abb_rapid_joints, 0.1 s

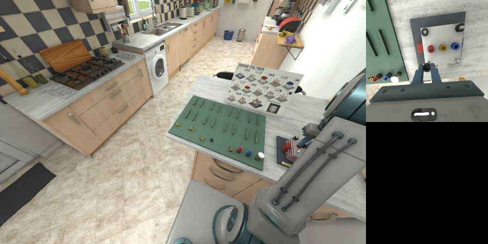R joints 8 28 -24 99 13 56 -35, 514 -229 145, 0 0 -100, -4 -100 0, 18. Torso joints 582. Base. Camera -6 183 669, 59 27 -76, 42 -91 0
MoveAbsJ [8.4,27.7,-24.3,99.0,13.2,56.3,-35.3], vmax, fine, tool0;
g_MoveTo 17.6;
Set_torso [581.8];
Set_base [0.0,0.0,0.0];

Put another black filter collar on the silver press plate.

MoveAbsJ [8.6,27.7,-24.2,99.5,13.2,55.9,-35.5], vmax, fine, tool0;
g_MoveTo 6.7;
